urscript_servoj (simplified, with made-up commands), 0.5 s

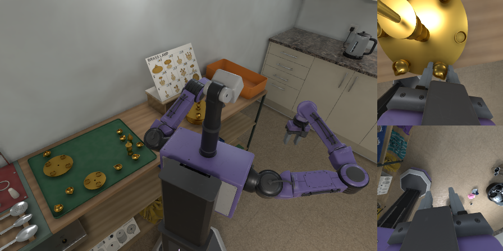R joints 118 68 79 109 -31 -125 60, 457 -309 1029, 0 0 -100, 42 -91 0, 42. L joints 126 -13 -4 67 17 -62 73, 647 202 910, 14 16 -98, 75 -66 0, 36. Torso joints 698. Base. Camera -506 -167 1832, 68 31 -67, 45 -89 4
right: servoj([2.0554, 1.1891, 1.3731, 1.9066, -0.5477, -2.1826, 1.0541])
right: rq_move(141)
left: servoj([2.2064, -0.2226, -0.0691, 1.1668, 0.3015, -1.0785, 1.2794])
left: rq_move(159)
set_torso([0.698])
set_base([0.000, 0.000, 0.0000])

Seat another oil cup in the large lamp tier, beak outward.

left: servoj([2.1909, -0.2255, -0.0718, 1.1644, 0.2973, -1.0643, 1.2777])
left: rq_move(118)
set_base([0.000, 0.000, -0.0004])
